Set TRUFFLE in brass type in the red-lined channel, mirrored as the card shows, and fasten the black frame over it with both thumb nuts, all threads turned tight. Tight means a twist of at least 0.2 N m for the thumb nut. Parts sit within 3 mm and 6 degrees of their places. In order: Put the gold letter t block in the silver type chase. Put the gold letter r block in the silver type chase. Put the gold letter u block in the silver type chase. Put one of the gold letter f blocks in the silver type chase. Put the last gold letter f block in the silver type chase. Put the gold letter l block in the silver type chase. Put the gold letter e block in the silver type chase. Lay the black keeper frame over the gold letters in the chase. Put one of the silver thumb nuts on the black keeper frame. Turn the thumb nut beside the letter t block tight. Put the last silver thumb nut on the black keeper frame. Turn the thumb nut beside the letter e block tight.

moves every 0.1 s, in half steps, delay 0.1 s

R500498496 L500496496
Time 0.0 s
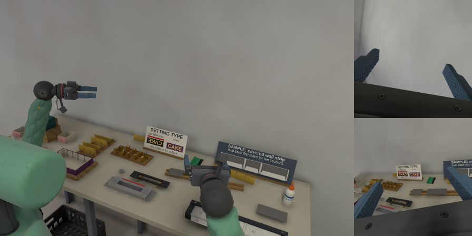C525 R530625441495507600600505505110e566730335 L414608543597507522478510597110e323719503

R498494496 L500494496
R498488496e497494503 L498486496e502492499
R499478498e496484502 L498476496e502482499
R500468496e496474500 L498466496e502472499
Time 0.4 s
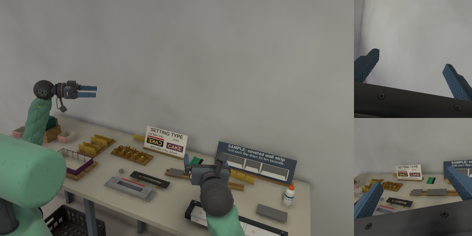C525 R530622441495507600600505505110e566727335 L414605543597507522478510597110e323717503

R500460496e498466501 L500460496e502464499
R500452496e500458504 L500452496e501456502
R499444498e504452509 L500442496e498448505
R499452498e500458504 L498450496e499454503
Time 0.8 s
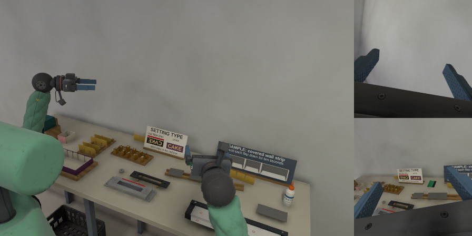C525 R530614441495507600600505505110e567720336 L414597543597507522478510597110e323710504

R500454496e499460503 L499452498e500458500
R500454496e497462503 L501454497e502460499
R500454496e497460503 L500454496e502460499
R498458496e496462500 L500458496e503462497
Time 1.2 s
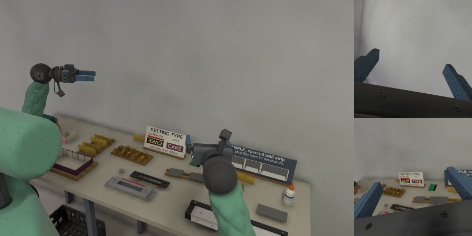C525 R530604441495507600600505505110e567711336 L414587543597507522478510597110e323700504

R498456496e496462500 L500456496e502462499
R500456496e496462502 L498454496e502460499
R501452497e499458503 L498450496e501456502
R499456498e498460501 L500454496e502460499
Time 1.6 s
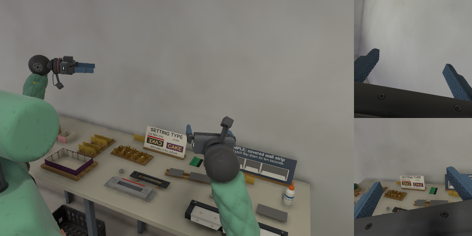C525 R530595441495507600600505505110e567701336 L414578543597507522478510597110e323691504

R498456496e496462502 L500456496e502460499
R500456496e496462502 L498456496e502460499
R500454496e496462502 L498454496e500460500
R500456496e496462502 L500454496e502460499
